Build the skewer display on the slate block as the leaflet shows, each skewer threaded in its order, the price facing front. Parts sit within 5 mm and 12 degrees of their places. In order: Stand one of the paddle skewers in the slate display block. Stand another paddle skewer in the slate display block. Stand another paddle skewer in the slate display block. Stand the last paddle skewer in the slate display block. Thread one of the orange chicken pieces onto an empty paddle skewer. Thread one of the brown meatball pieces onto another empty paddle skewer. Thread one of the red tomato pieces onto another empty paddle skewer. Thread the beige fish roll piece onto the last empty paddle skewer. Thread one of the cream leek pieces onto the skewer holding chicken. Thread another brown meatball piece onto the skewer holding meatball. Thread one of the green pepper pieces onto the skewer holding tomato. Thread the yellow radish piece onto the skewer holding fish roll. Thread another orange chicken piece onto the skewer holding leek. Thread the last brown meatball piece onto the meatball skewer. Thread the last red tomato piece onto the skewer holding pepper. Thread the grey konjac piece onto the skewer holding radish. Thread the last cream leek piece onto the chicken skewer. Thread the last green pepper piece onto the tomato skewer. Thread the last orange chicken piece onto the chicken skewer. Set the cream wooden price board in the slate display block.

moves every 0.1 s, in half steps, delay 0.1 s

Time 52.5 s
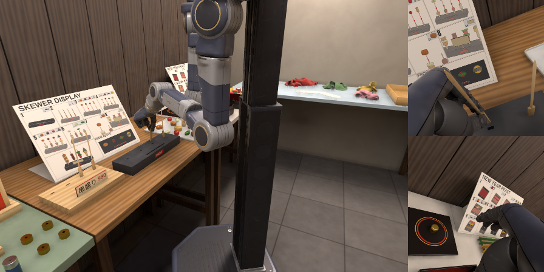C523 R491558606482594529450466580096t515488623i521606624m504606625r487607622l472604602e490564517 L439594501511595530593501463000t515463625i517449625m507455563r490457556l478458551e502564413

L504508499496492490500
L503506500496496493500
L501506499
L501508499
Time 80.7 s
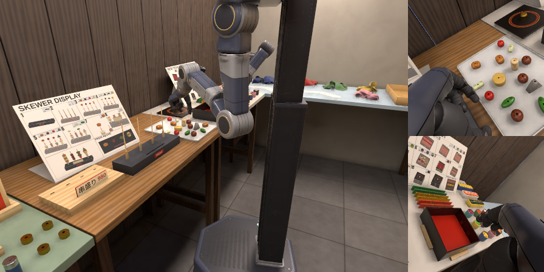C523 R562558625491594533476466591096t515488623i521606624m504606625r487607622l472604602e535564540 L478583529522595523576498435024t515480624i516426626m506456575r490460566l479461560e519564435

L544530580
L544530580501504501500
L544530580501504501500
L544532580501504501500
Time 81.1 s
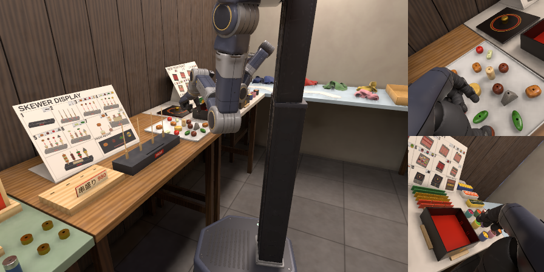C523 R562558625491594533476466591096t515488623i521606624m504606625r487607622l472604602e535564540 L487591547522595522574499433024t515480624i516426626m506456575r490460566l479461560e511563443

L544532580501504501500
L546530578501506501500
L543530575
L535532561501504499500
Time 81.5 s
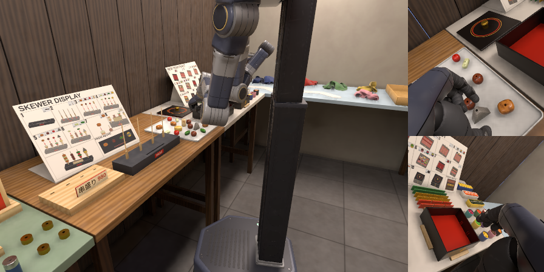C523 R562558625491594533476466591096t515488623i521606624m504606625r487607622l472604602e535564540 L497598565522595521571500430024t515480624i516426626m506456575r490460566l479461560e505560456

L525532543
L513528521
L504524504501500501500
L501514496
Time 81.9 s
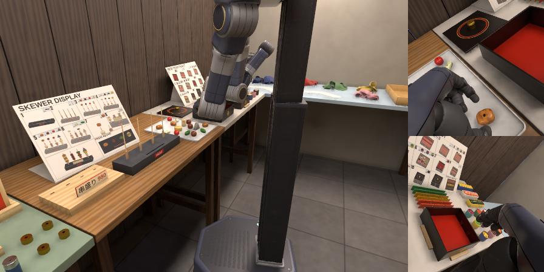C523 R562558625491594533476466591096t515488623i521606624m504606625r487607622l472604602e535564540 L500604571522595522570500429024t515480624i516426626m506456575r490460566l479461560e504558462

hold
hold
hold
L497510503
L493522507
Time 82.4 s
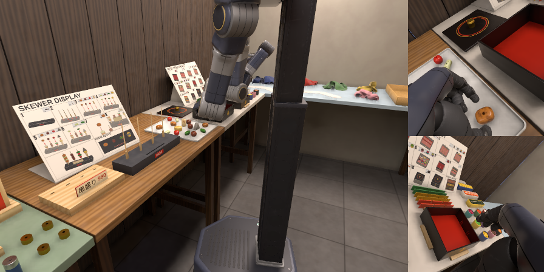C523 R562558625491594533476466591096t515488623i521606624m504606625r487607622l472604602e535564540 L501605571522595522570500429024t515480624i516426626m506456575r490460566l479461560e504558462

L491530508500502500500
L493534507t500495500i500504500
L494532503t500487500i500512500
L499526499t500487500i500512500
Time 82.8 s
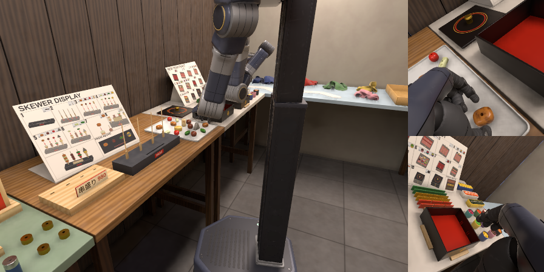C523 R562558625491594533476466591096t515488623i521606624m504606625r487607622l472604602e535564540 L499612573522595521570500428021t515478624i516428626m506456575r490460566l479461560e503557464

Lt500497499i500503499
L500504497t500494498i500506498m500500498r500500499l500499499
L500504497500500500500t500489497i501511497m500500497r500500497l501500497
Li501511497m500500497l501500497
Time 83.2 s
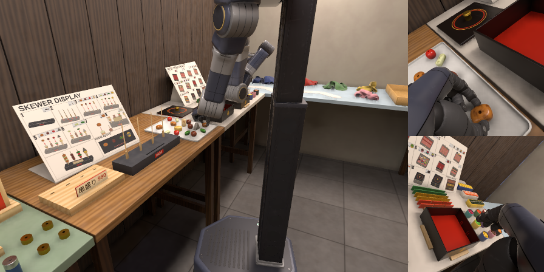C523 R562558625491594533476466591096t515488623i521606624m504606625r487607622l472604602e535564540 L498615573522595522570500428011t515471624i515435625m506456573r490460565l479461559e503557464

Lt501489497m500500497r500500497l501500497
L501504496m500500497r500500497l501500497
Lm500500497
Lt500489497m500500497r500500497l500500498
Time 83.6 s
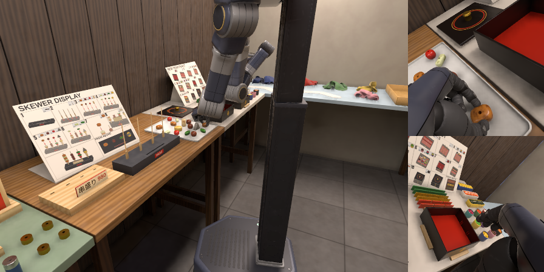C523 R562558625491594533476466591096t515488623i521606624m504606625r487607622l472604602e535564540 L498614573522595522570500428011t515471624i515435625m506456570r490460561l479461555e503557464

hold
Lm500500497r500499497l500499498
hold
Lm500500497r500499498
L501500496m500500497r500499499l500499499
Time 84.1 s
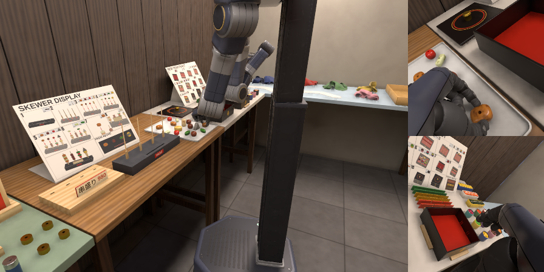C523 R562558625491594533476466591096t515488623i521606624m504606625r487607622l472604602e535564540 L498614573522595522570500428011t515471624i515435625m506456565r490459557l479460552e503557464

L501490496
L500478497
L499456496m500499500r499499499l500499499
L496442487500498500500
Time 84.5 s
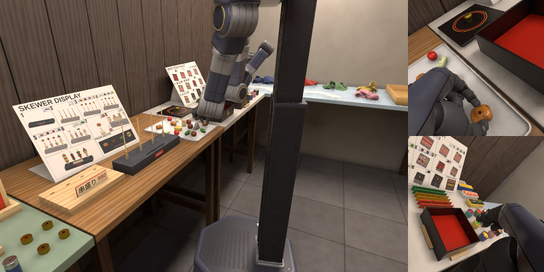C523 R562558625491594533476466591096t515488623i521606624m504606625r487607622l472604602e535564540 L498610573522595522570500428011t515471624i515435625m506455563r490458557l478459551e503558463

L483434469500496500500
L472432449500494500500
L461440432500494500500
L454450422500494500500
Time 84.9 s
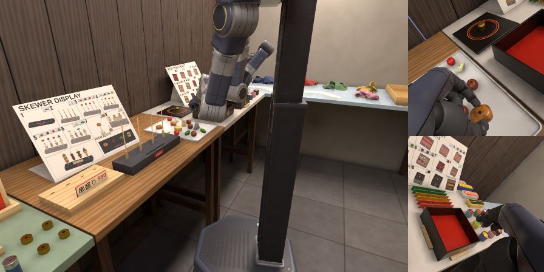C523 R562558625491594533476466591096t515488623i521606624m504606625r487607622l472604602e535564540 L492596563521595523573500431011t515471624i515435625m507455563r490458556l478458551e505561455

L453458418500494500500
L451460416500494500500
L451462416499494501500
L451462416499494501500
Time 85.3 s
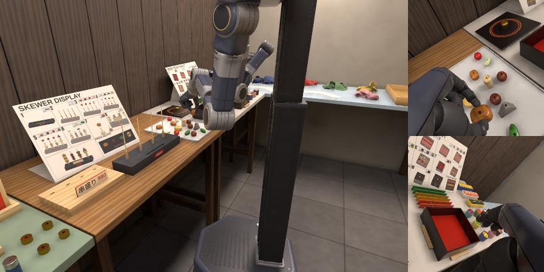C523 R562558625491594533476466591096t515488623i521606624m504606625r487607622l472604602e535564540 L483588548520595524576501434011t515471624i515435625m507455563r490458556l478458551e509563446

L450464415499494499500
L449464416499494499500
L449464416500494500500
L449466416500494500500
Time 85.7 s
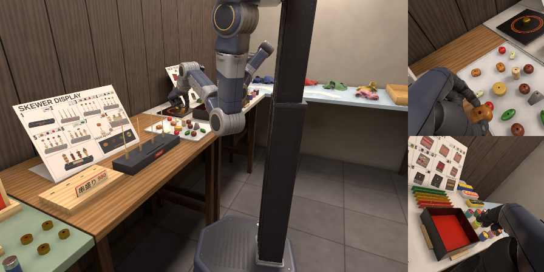C523 R562558625491594533476466591096t515488623i521606624m504606625r487607622l472604602e535564540 L471580530519595525579500438011t515471624i515435625m507455563r490458556l478458551e515564438

L449468416500494500500
L446470416499494501500
L444472417497494500500
L443472419499494499500
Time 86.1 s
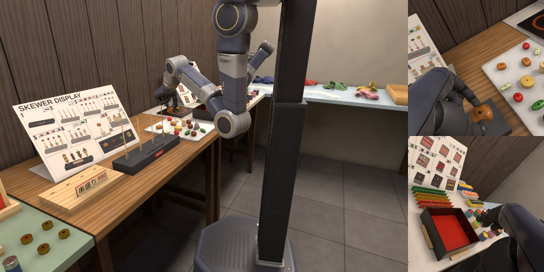C523 R562558625491594533476466591096t515488623i521606624m504606625r487607622l472604602e535564540 L458572509518595525582500442011t515471624i515435625m507455563r490458556l478458551e519564436

L440476419500494500500
L437478419500494500500
L437482419500494500500
L436484420500494500500
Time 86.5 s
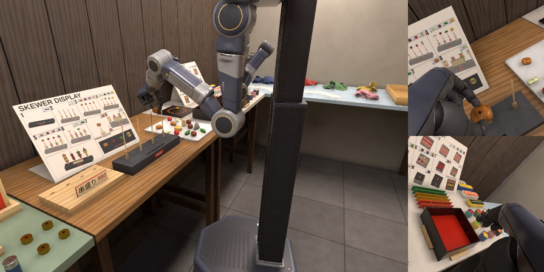C523 R562558625491594533476466591096t515488623i521606624m504606625r487607622l472604602e535564540 L444568492517595526584500446011t515471624i515435625m507455563r490458556l478458551e515564439

L437486422500494500500
L439490420500494500500
L439492417499492501500
L439494417499492501500
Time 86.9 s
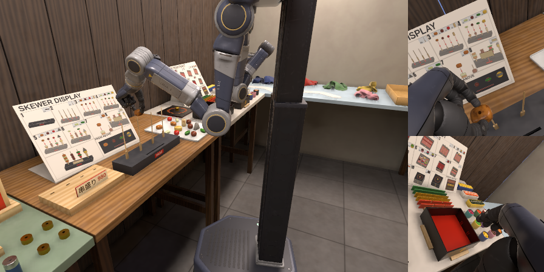C523 R562558625491594533476466591096t515488623i521606624m504606625r487607622l472604602e535564540 L430565475515595527587500450011t515471624i515435625m507455563r490458556l478458551e505563440

L443496424
L450496434500496500500
L464496452500496500500
L481498469
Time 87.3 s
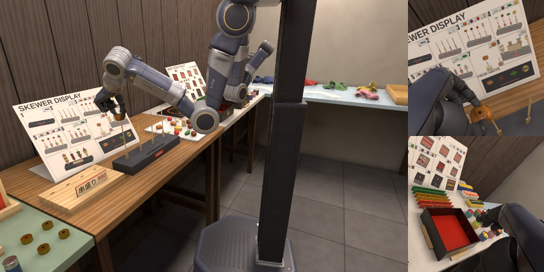C523 R562558625491594533476466591096t515488623i521606624m504606625r487607622l472604602e535564540 L418565460515595528588500453011t515471624i515435625m507455563r490458556l478458551e495560439

L493498487499498501500
hold
L503498500
hold
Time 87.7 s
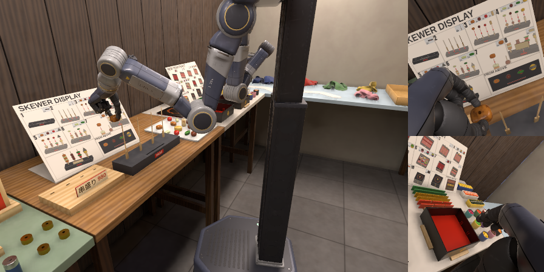C523 R562558625491594533476466591096t515488623i521606624m504606625r487607622l472604602e535564540 L417565459514595527589500454011t515471624i515435625m507455563r490458556l478458551e494560439

L501500499
hold
hold
L503500500
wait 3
L503500503
L504500507501502499500
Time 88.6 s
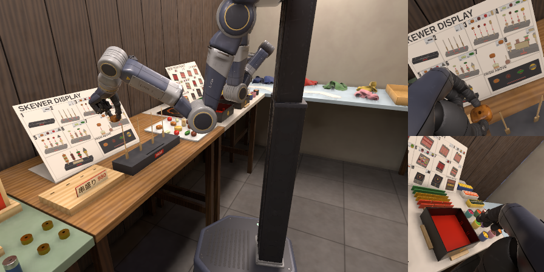C523 R562558625491594533476466591096t515488623i521606624m504606625r487607622l472604602e535564540 L417565459514595527589500454011t515471624i515435625m507455563r490458556l478458551e495560439

L507502513503502500500
L508502520504502501500
L511504523504504501500
L510504521503504500500
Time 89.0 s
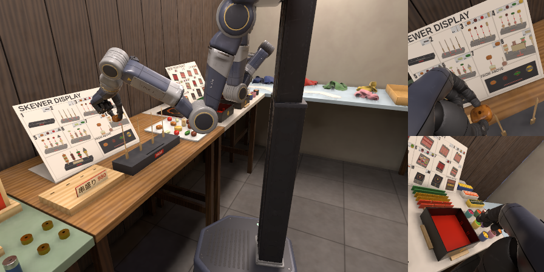C523 R562558625491594533476466591096t515488623i521606624m504606625r487607622l472604602e535564540 L418565463514595529588501453011t515471624i515435625m507455563r490458556l478458551e497561439

L507502516
L506502509501502501500
L503504503
L503506500
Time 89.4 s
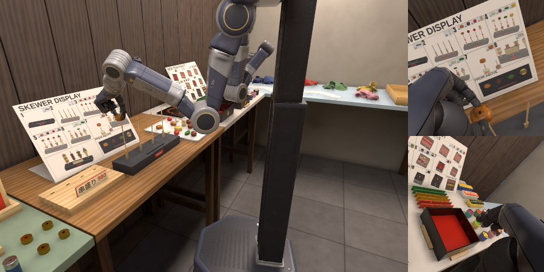C523 R562558625491594533476466591096t515488623i521606624m504606625r487607622l472604602e535564540 L420566466514594530587502451011t515471624i515435625m507455563r490458556l478458551e498561440

L503510500
L501512499
L501512499
L501512499
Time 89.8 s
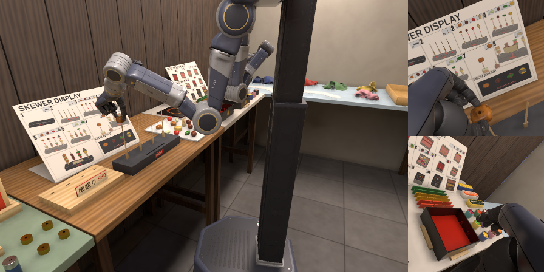C523 R562558625491594533476466591096t515488623i521606624m504606625r487607622l472604602e535564540 L420568466515594530587502451011t515471624i515435625m507455563r490458556l478458551e499561440

L501514499
L501516499
L504518499
L504522499
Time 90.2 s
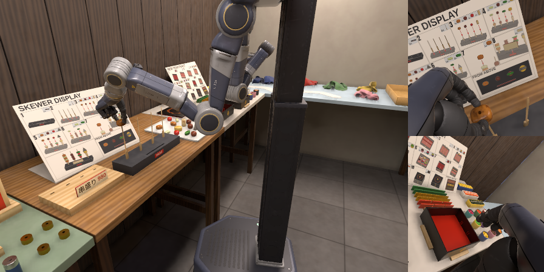C523 R562558625491594533476466591096t515488623i521606624m504606625r487607622l472604602e535564540 L420572466515594530587502451011t515471624i515435625m507455563r490458556l478458551e501562439

L503528497
L501534499
L504544499
L506552497
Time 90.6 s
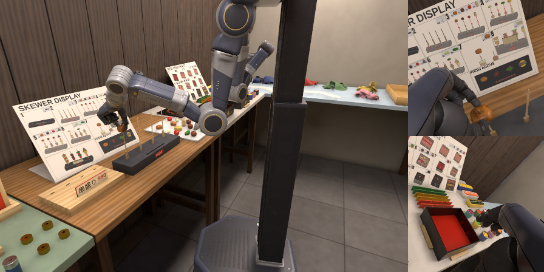C523 R562558625491594533476466591096t515488623i521606624m504606625r487607622l472604602e535564540 L420579466515594530587502451011t515471624i515435625m507455563r490458556l478458551e505563439

L506556497
L503552497
L503546497
L504540499
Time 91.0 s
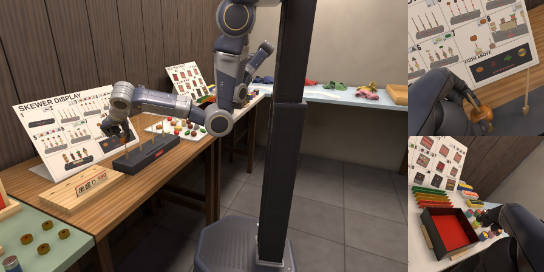C523 R562558625491594533476466591096t515488623i521606624m504606625r487607622l472604602e535564540 L421591465515594530587502451011t515471624i515435625m507455563r490458556l478458551e509563439

L504530499
L504522499t501492498i501507498r500499500
L503512497t500497499i500502499
Lt500501500i500499500r500501500
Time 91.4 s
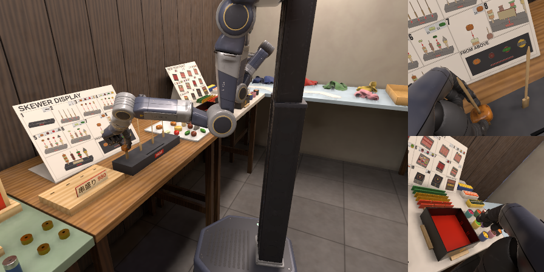C523 R562558625491594533476466591096t515488623i521606624m504606625r487607622l472604602e535564540 L421598465515594530587502451011t515471624i515435625m507455563r490457556l478458551e510564439

Lt500502500i500498500r500501500
Lt500503500i500497500
Lt500504500i500496500
Lt500506500i500495500m500501505r500500503l500502504
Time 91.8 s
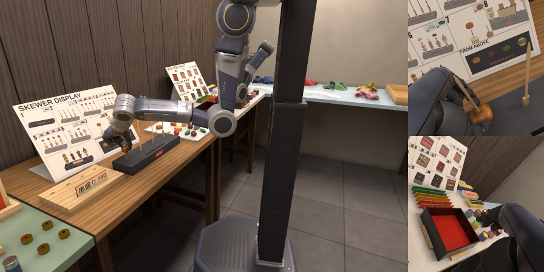C523 R562558625491594533476466591096t515488623i521606624m504606625r487607622l472604602e535564540 L421598465514594530587502451016t514474624i515432625m506455563r490458556l478458551e510564439

Lm500500506r500501504l500501503
Lm500500506r500501507l501502505
Li500499500m500500505l501501503
L501496499m500501505r500500504
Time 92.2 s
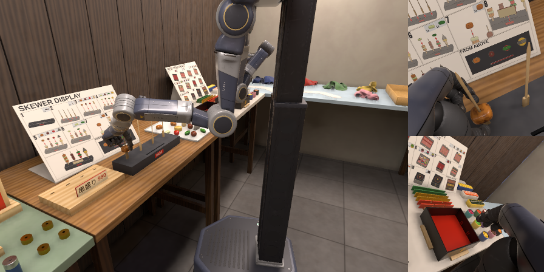C523 R562558625491594533476466591096t515488623i521606624m504606625r487607622l472604602e535564540 L421598465514594530587502451023t514479624i515427625m507455570r490459562l478460555e510564439

L501486499m500500502l500500502
L500470497m500500502r500500502
L499450496m500501501l500500502
L500430497m500501501
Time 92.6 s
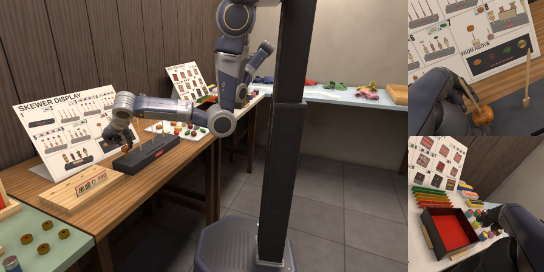C523 R562558625491594533476466591096t515488623i521606624m504606625r487607622l472604602e535564540 L421593465514594530587502451023t514479624i515427625m507456573r490459565l478461558e509563439

L501412496l501500501
L501402496t501503500i500497500l501500501
L503410500501502499500
L510426507501506499500i500498500
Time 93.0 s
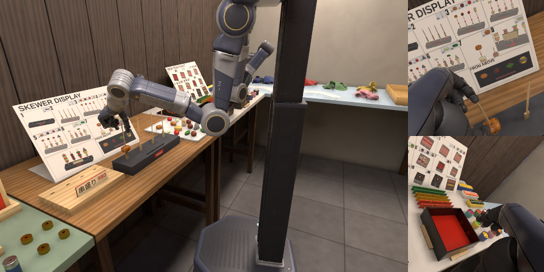C523 R562558625491594533476466591096t515488623i521606624m504606625r487607622l472604602e535564540 L420574464514594530587503451025t515480624i515425625m507457574r490459566l479461559e501562439

L529446527499518499500
L549464550497526500500
L563486564500528500500
L571504573500528500500
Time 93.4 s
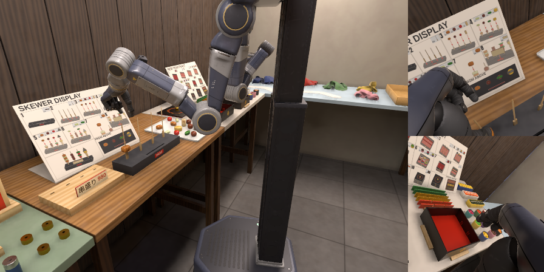C523 R562558625491594533476466591096t515488623i521606624m504606625r487607622l472604602e535564540 L428564472518595527579502439026t515482624i515424625m507457574r490459566l479461559e500562440

L573512574500528500500
L573516574500526500500
L570520574500524500500
L570522574500524500500
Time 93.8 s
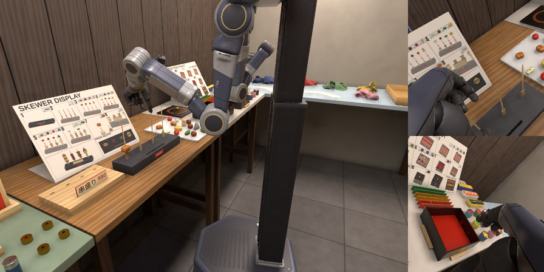C523 R562558625491594533476466591096t515488623i521606624m504606625r487607622l472604602e535564540 L444567488523595522565502424026t515482624i515424625m507457574r490459566l479461559e509563440

L570524574500524500500
L570526574500526500500
L567528574500526500500
L564532574500524500500
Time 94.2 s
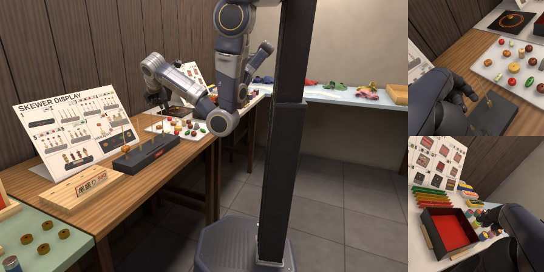C523 R562558625491594533476466591096t515488623i521606624m504606625r487607622l472604602e535564540 L457572503526595517552501414026t515482624i515424625m507457574r490459566l479461559e513564439

L559536577500524500500
L554542578500526500500
L549546578501528501500
L543552578501528501500
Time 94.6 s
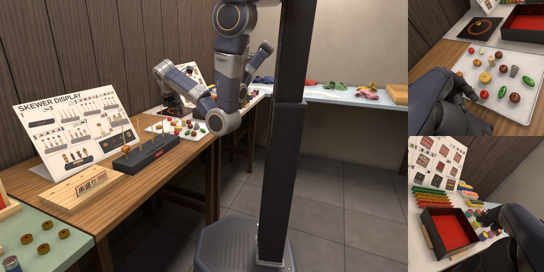C523 R562558625491594533476466591096t515488623i521606624m504606625r487607622l472604602e535564540 L470580520529595511534500406027t515482624i515424625m507457574r490459566l479461559e512564440

L536560574500528500500
L529566567500526500500
L522572551503524500500
L514572531503520500500
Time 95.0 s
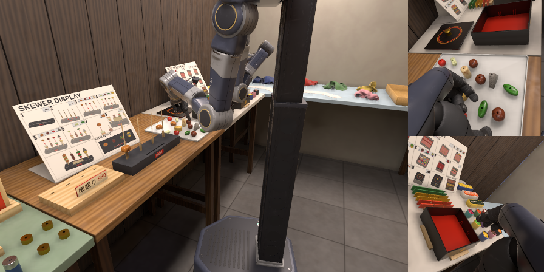C523 R562558625491594533476466591096t515488623i521606624m504606625r487607622l472604602e535564540 L479595537531595503511499401027t515482624i515424625m507457574r490459566l479461559e504562446

L506554514
L500532503501502501500
L500514497
hold
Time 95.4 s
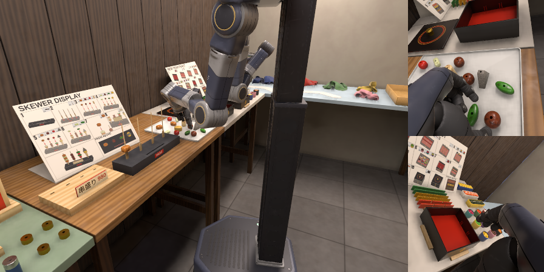C523 R562558625491594533476466591096t515488623i521606624m504606625r487607622l472604602e535564540 L480606540531595501504500400027t515482624i515424625m507457574r490459566l479461559e503562448

hold
L500500497
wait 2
L501498496
hold
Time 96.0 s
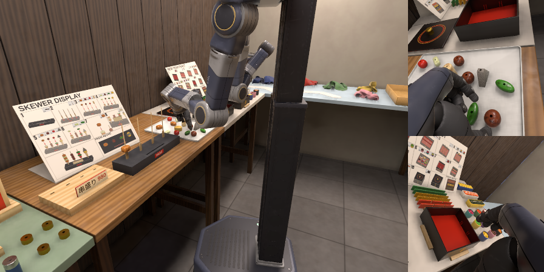C523 R562558625491594533476466591096t515488623i521606624m504606625r487607622l472604602e535564540 L480606540531595501504500400027t515482624i515424625m507457574r490459566l479461559e503562448

hold
L501500499
L507506499
L511512497
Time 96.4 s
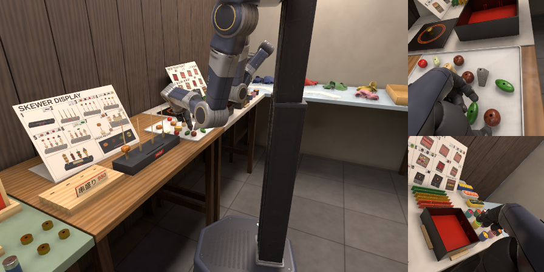C523 R562558625491594533476466591096t515488623i521606624m504606625r487607622l472604602e535564540 L480606540531595501504500400027t515482624i515424625m507457574r490459566l479461559e503562448

L514520497
L516526499
L513528499
L506526497t500496500i500504500
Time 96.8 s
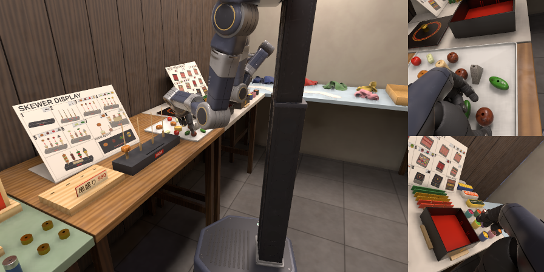C523 R562558625491594533476466591096t515488623i521606624m504606625r487607622l472604602e535564540 L483612540531595501504500400027t515482624i515424625m507457574r490459566l479461559e504562447

L503522497t500488500i500512500
L501518499
Lt500490500i501510500
L500502497t500499499i501503499
